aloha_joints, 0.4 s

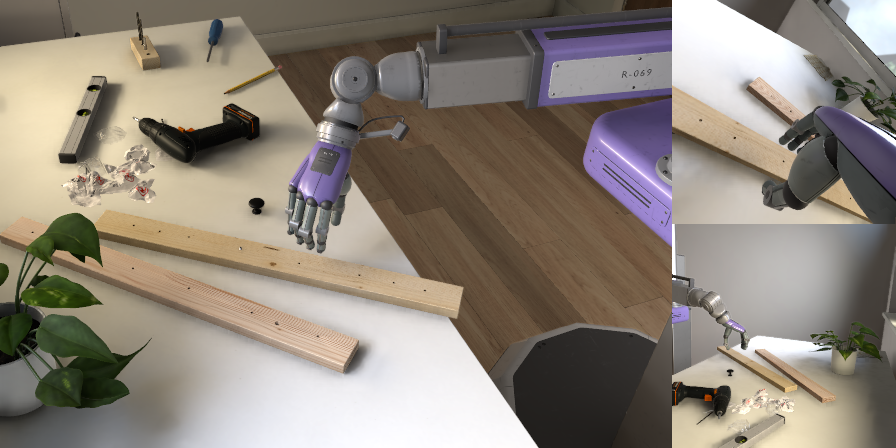R joints -71 85 132 34 -69 -69, 160 651 71, 0 0 -100, -67 75 0, 53, tips 15 13 122, 21 80 123, 4 82 123, -13 81 119, -28 82 106. Torso joints 578. Camera -674 1044 842, 69 -34 -63, -41 -91 5
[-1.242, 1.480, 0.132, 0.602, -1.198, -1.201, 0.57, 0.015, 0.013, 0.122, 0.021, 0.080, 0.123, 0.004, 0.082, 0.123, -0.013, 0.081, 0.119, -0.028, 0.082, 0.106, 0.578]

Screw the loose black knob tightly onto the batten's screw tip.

[-1.163, 1.487, 0.157, 0.535, -1.088, -1.006, 0.41, 0.016, 0.024, 0.121, 0.021, 0.071, 0.123, 0.004, 0.075, 0.123, -0.013, 0.076, 0.119, -0.028, 0.078, 0.107, 0.578]
